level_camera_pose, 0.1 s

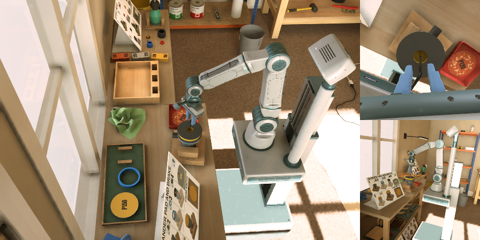R 84 1285 1081, -2 100 0, -61 -1 80, 27. Base. Camera 1530, 2 77 64, 100 -2 0
R521821520498600500439499580027 B500500500

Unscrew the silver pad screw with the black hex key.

R521821520498600500484500599020
